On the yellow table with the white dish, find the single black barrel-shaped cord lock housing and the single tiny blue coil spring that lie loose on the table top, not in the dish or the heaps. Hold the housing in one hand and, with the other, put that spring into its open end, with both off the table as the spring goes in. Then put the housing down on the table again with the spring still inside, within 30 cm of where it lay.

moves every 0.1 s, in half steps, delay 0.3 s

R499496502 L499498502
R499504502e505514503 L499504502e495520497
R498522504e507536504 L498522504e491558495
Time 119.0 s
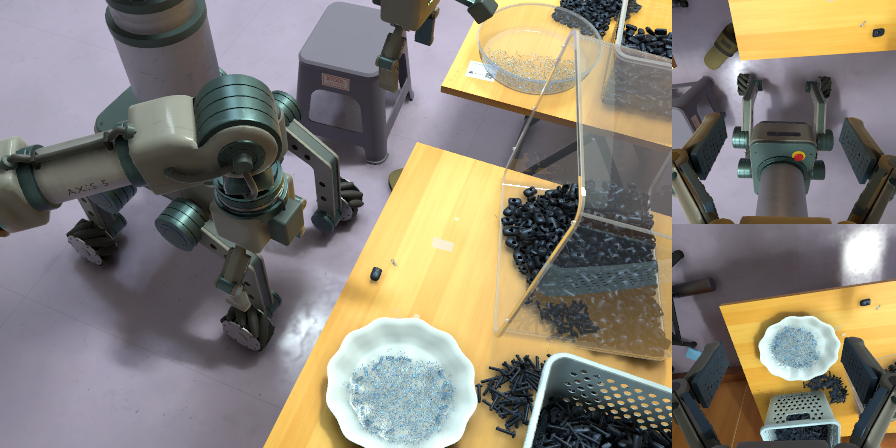C554 R476651345499600500551501586096e398604339 L520647423500600500449499414096e546601498

R498540504501500503500e508558502 L496540503501500503500e489588492
R499550502e508566502 L499552502e487600491
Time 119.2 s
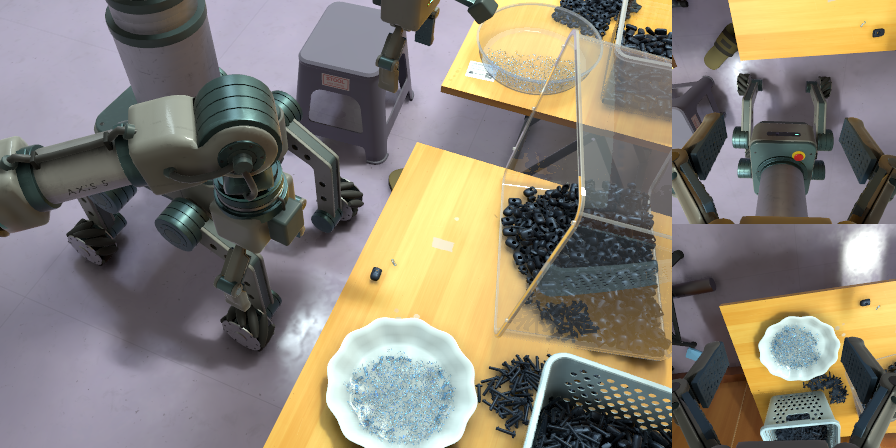C554 R476651345499600500551501586096e398604339 L520647422500600500449500414096e546601498

R500548500e506562501 L502550501e487596491
R499540502e504558500 L498542504e488590489
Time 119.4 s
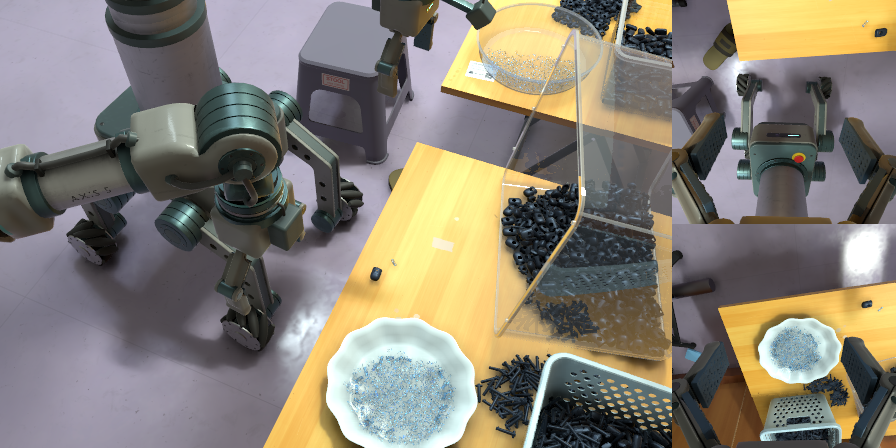C554 R476655346499600500551501586096e398607340 L519651423499600500449499414096e545607498

R499528502498500499500e505552498 L497528501499500497500e488582485
R502510501499500497500e506540497 L500510500e489564483
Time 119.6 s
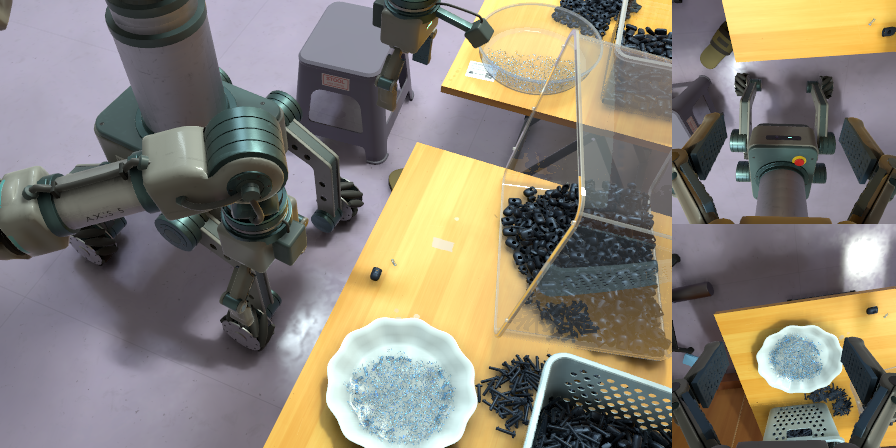C554 R476661345498600501551501586096e398614340 L520657423498600500449499414096e544618498

R501496503e505520498 L501498503499500497500e490534488
R499492502 L499494502
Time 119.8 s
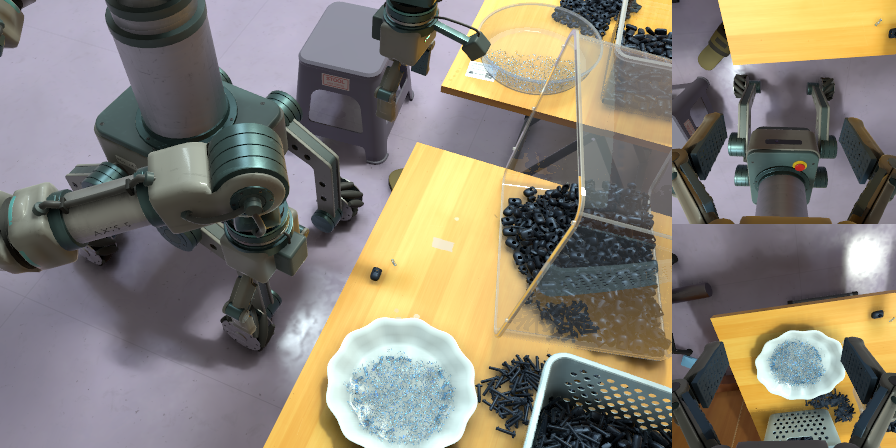C554 R476665345498600500551501586096e398620340 L520662423498600500449499414096e543628497

hold
hold
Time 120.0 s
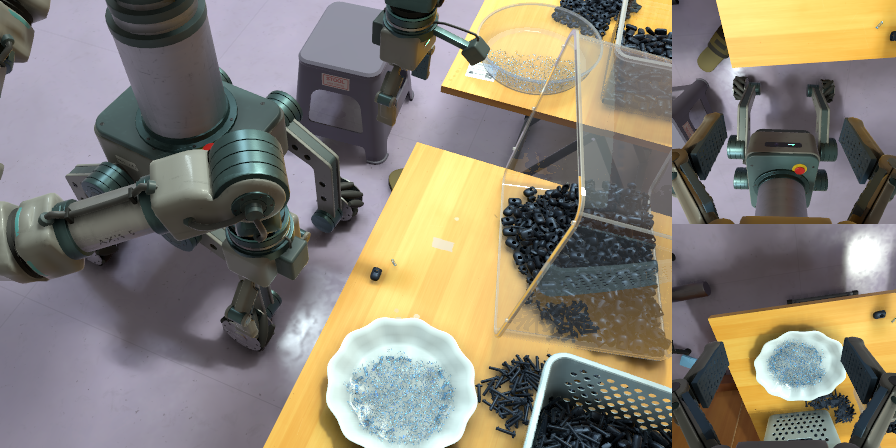C554 R477666345499600500551500586096e398624339 L520663423499600500449499414096e542635495

R500502504500502500500
R508506511500512500500 L499500502500502500500
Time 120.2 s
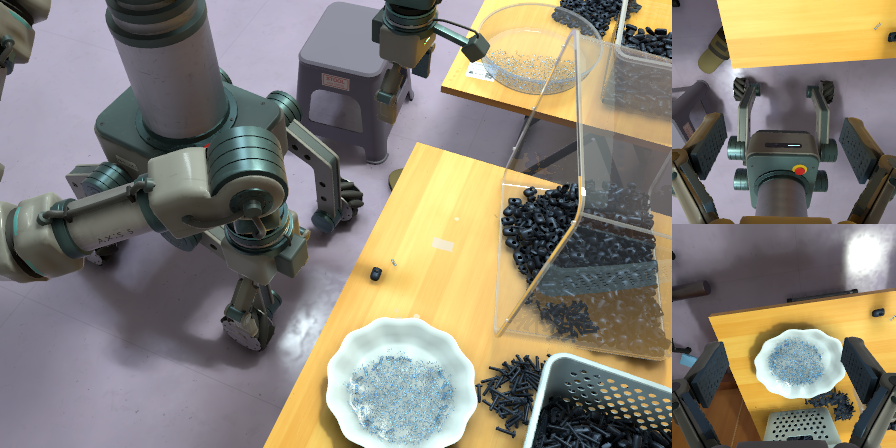C554 R477665345500600500551500586096e399624339 L520662422500600499449499414096e541636495

R518516521500524500460 L500500500500506500460e509486500
R538536536500546500460e544538514 L500502496498510499460e513480500
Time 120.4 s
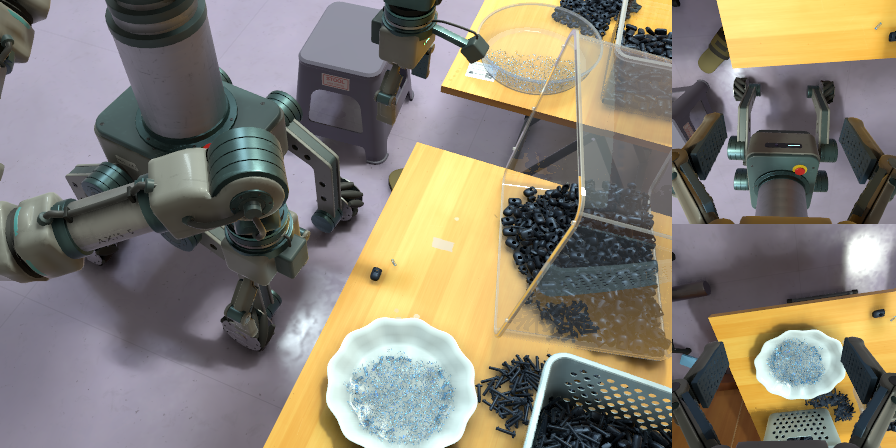C554 R477666345499600500552500586096e399625339 L520662422500600499449499414096e541636495

R553552550497564501460e559546517 L501502494498514499460
R560560559497574501460 L498504495498516499460e509484496
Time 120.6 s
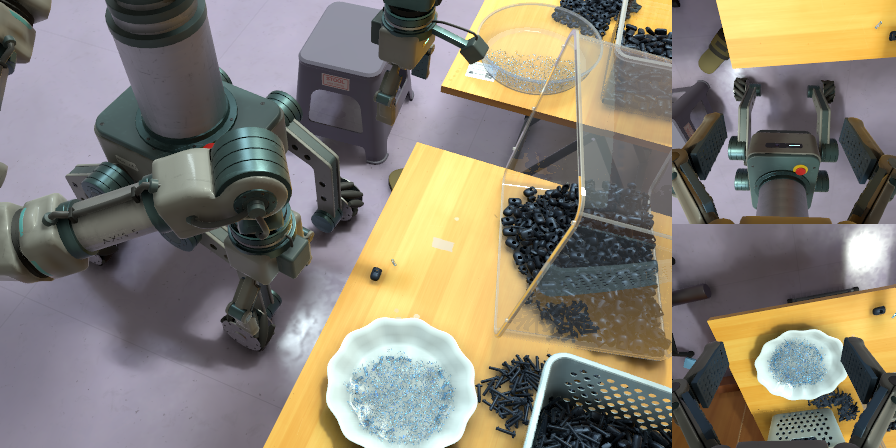C554 R477667346499600500555500584096e399625339 L520662422500600499448499414096e541636495

R563562560498578499462 L498504495498516499460e511478497
R565564561501580498500 L499504493498516499471e511480497
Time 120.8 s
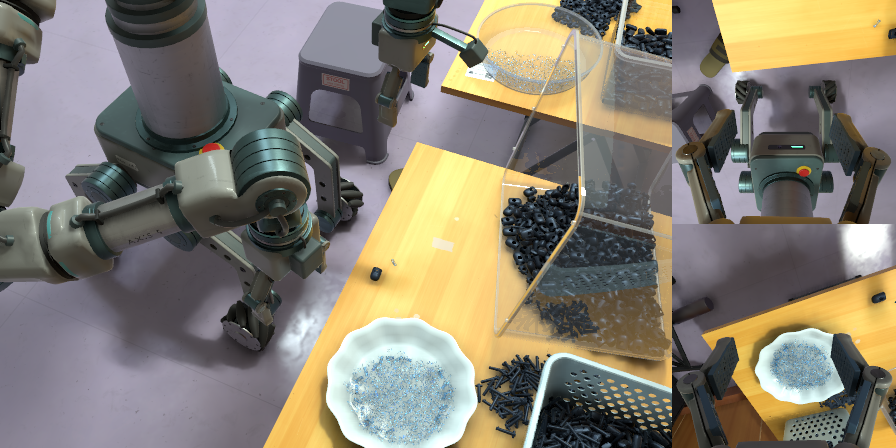C554 R481670349499600500567500574082e403629341 L520663422500600499445499416082e542634495

R562562562501580498500 L499504493500516500500e509482496
R559560560498576499500 L499506493500514500500e507484495
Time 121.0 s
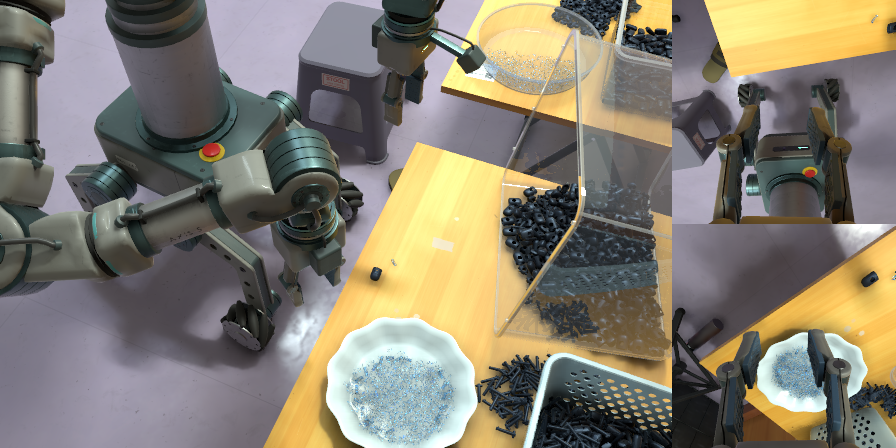C554 R489679357499600499589501547037e411635344 L520664421501600499439499421037e543633495

R555554554498568499500 L499502493498514499500e509482496
R543542543499554497500 L497502496497510501500
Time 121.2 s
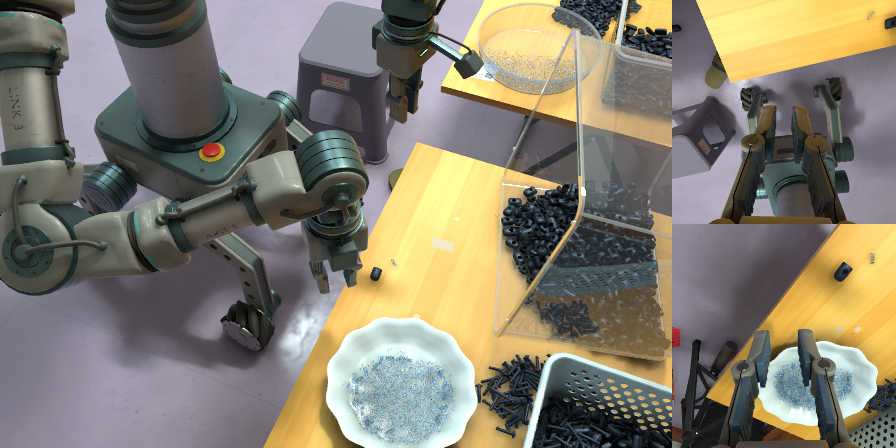C554 R496686363499600500598501518025e418643349 L520665420501600498434499425014e545630494

R529528531499538497500 L498500499497506501500e507486499
R516514517498522499500 Le504486500
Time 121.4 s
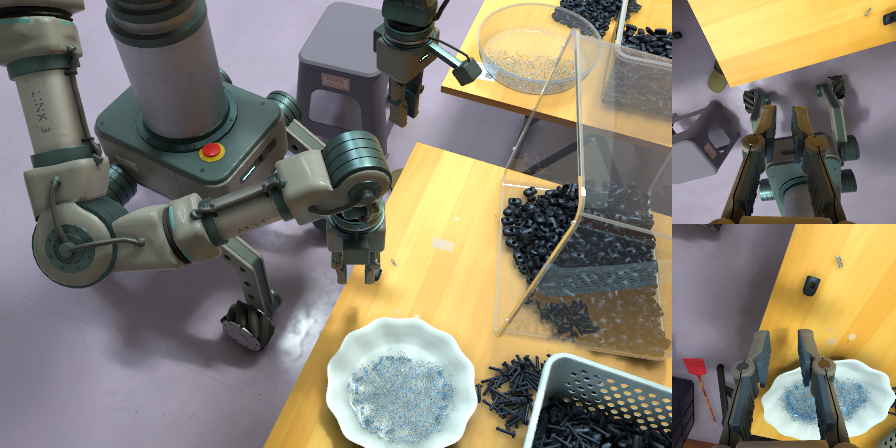C554 R503693369499600500600501491025e424649356 L520666419501600499431500428014e545628494

R505504507498510499500
L499496502500500500500
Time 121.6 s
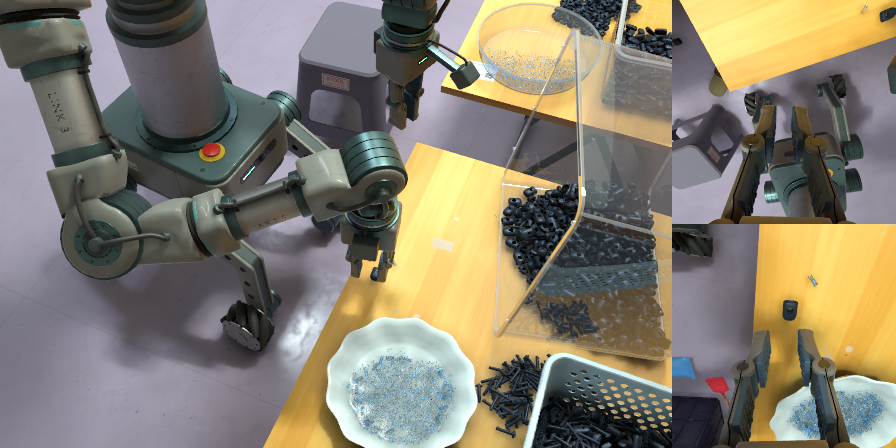C554 R506697373499600500597501476025e429654361 L520666418501600498428499430014e546627493

hold
hold
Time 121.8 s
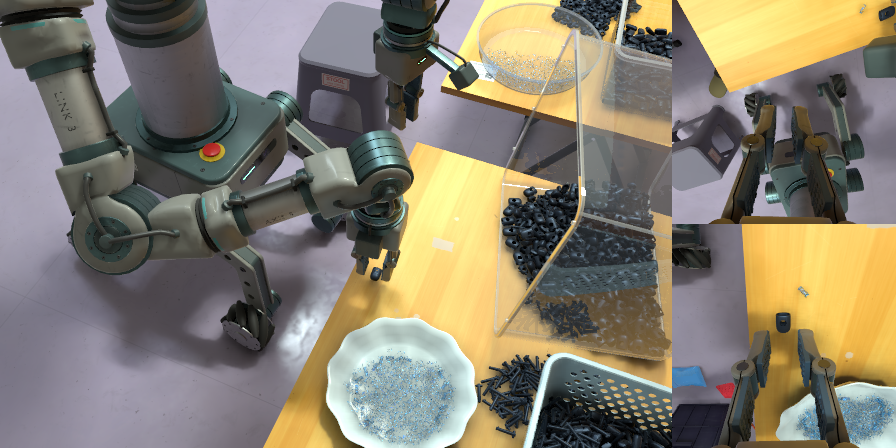C554 R509699375499600500594501466025e431655364 L520666418501600497428499431014e547625493

hold
hold
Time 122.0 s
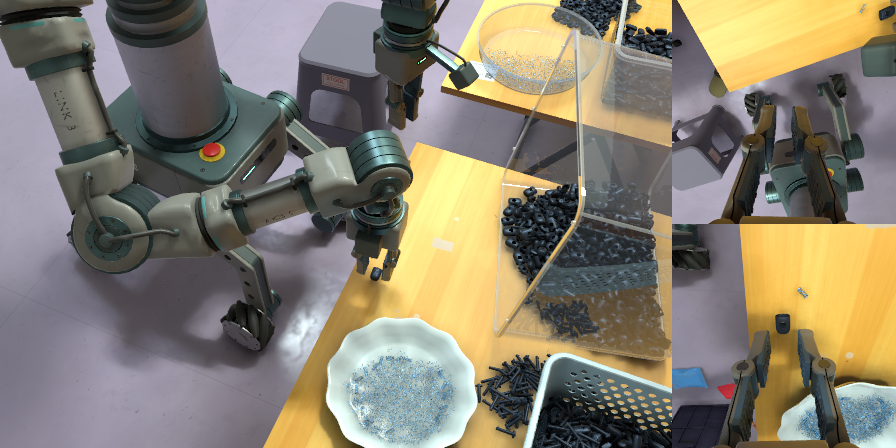C554 R508699375500600499594500466025e431655364 L520666418501600498428499431014e547625494

R499494502 L498496504
L498494504
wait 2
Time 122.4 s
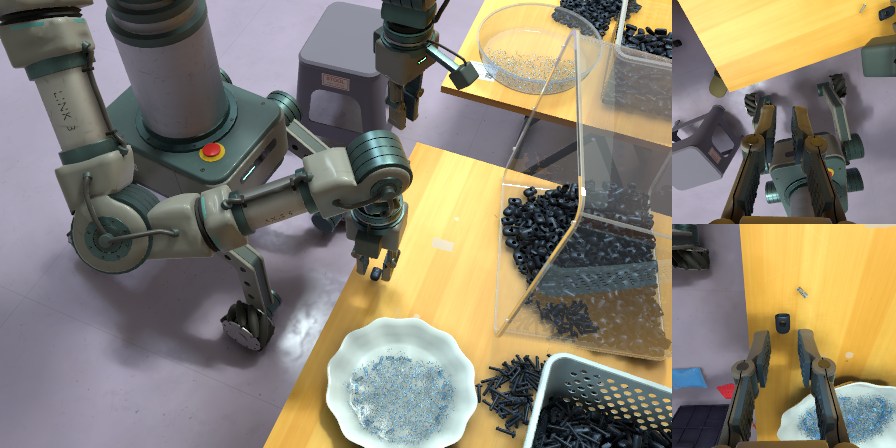C554 R508699375500600499594500466025e431655364 L520666418501600498428499431014e547625493

hold
R499504502
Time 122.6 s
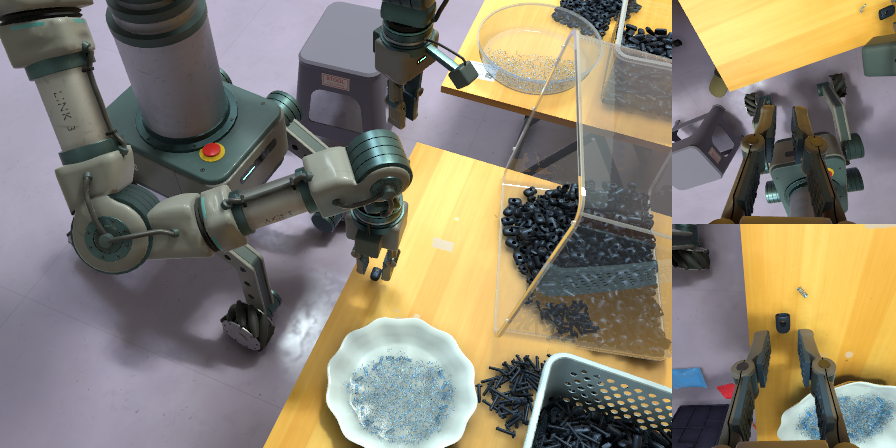C554 R508699375500600499594500466025e431655364 L519666418501600498428499431014e547625494

R499512502
R496520503
R497522501
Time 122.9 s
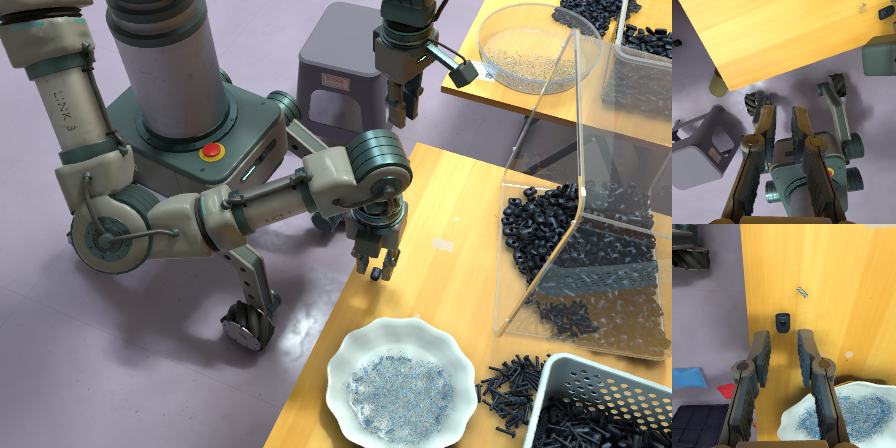C554 R508699375500600499594500466025e431655364 L519665418501600498428499431014e547625494

R499518502501502498500
R499512502
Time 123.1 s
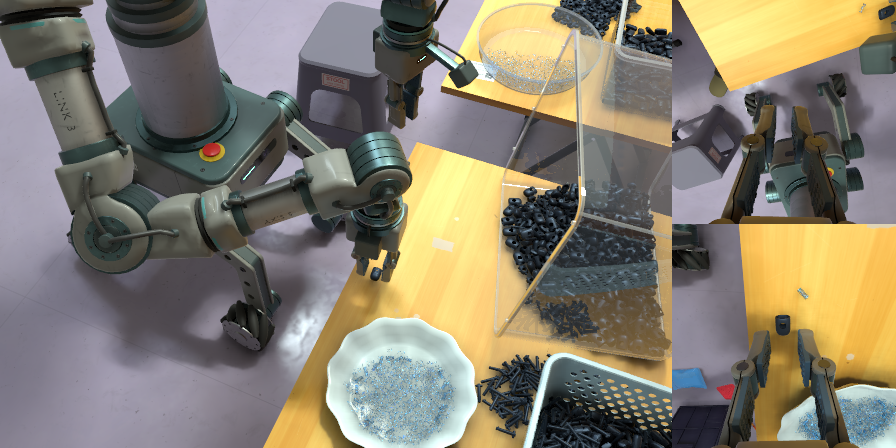C554 R508700375500600500594500466025e430656365 L519665418501600498428499431014e547625494

R499506502500500500500
R499502502
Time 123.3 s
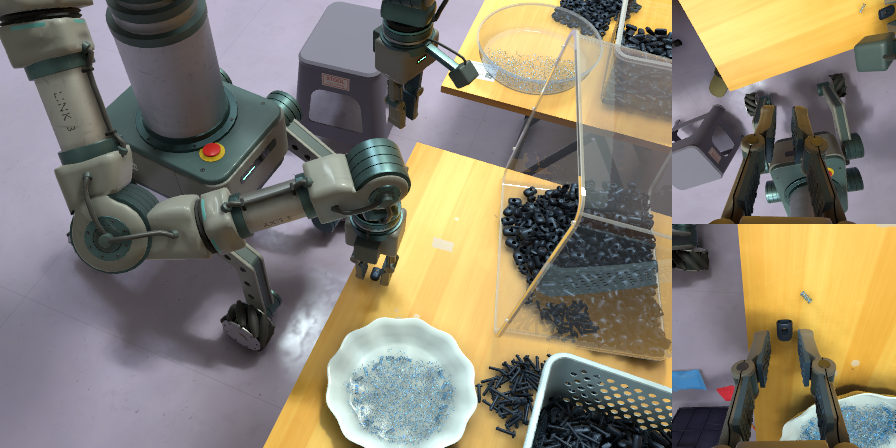C554 R508703375500600500594500466025e430656365 L519665418501600498428499431014e547625494

hold
hold
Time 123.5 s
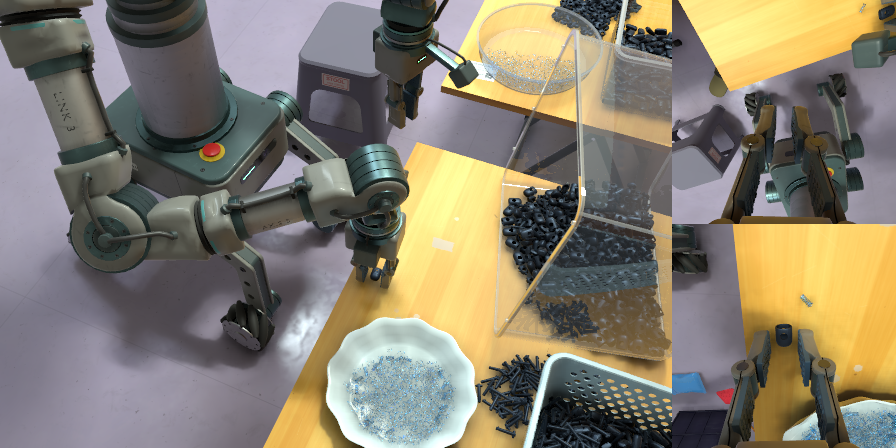C554 R508705375500600500594500465025e429657366 L519665418501600498428499431014e547625494

R499500502500500500490
R499500502500500500490
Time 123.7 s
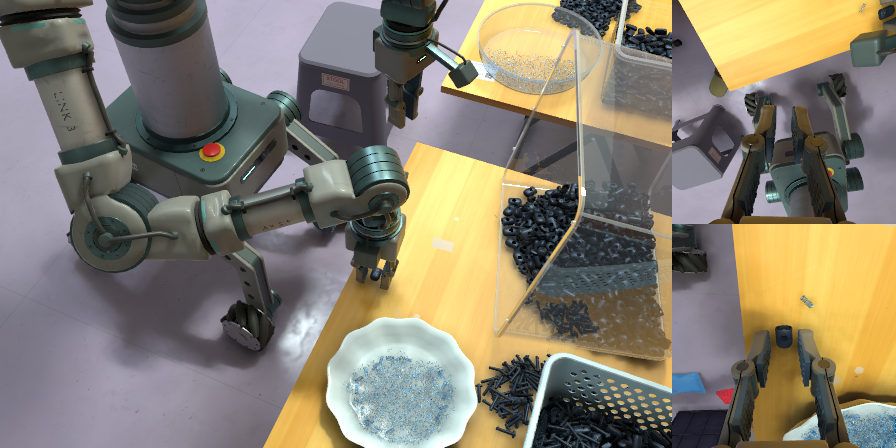C554 R508705375500600500594500465025e429657366 L519665418501600498428499431014e547625494

R500500500500500500490
R499500502500500500485
hold
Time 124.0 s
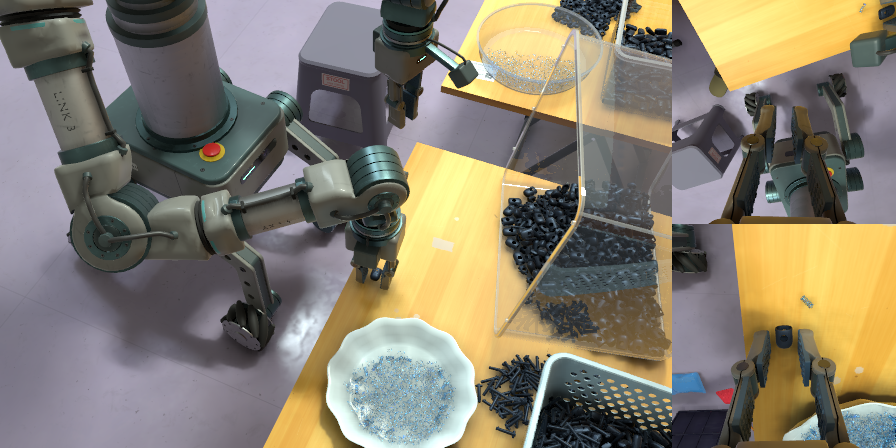C554 R508705375500600500594500465024e429657366 L519665418501600498428499431014e547625494

hold
R499496502
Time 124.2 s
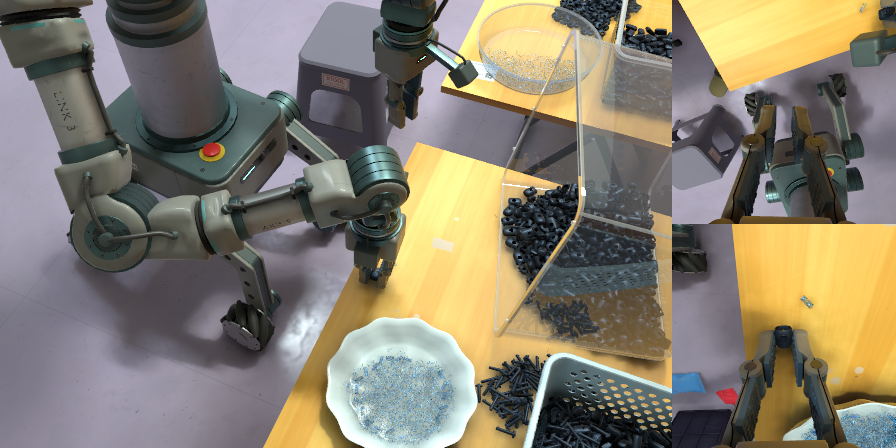C554 R508705375500600500594500465015e429657366 L519665419501600498428499431014e547625494

R499490502
R499476497504502497500 L500498500
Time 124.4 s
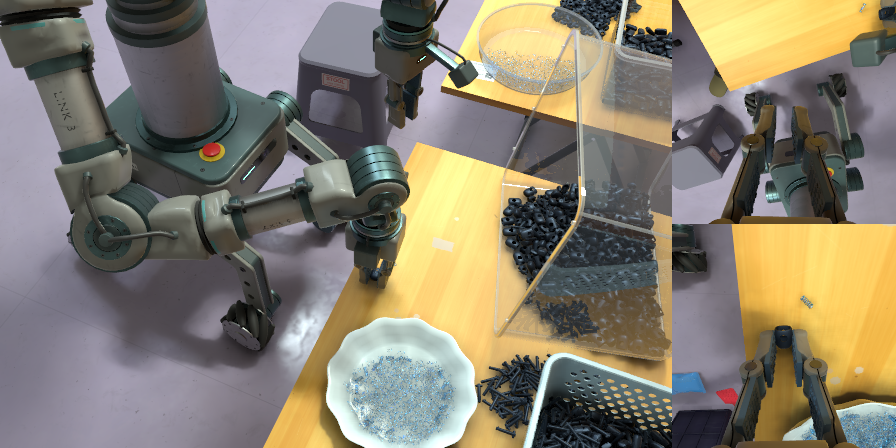C554 R508705375500600500594500465014e429657366 L519666418501600498428499431014e547625494

R501460489510506494500 L499500497500502500500
R500450478521512491500 L498512483500504500500
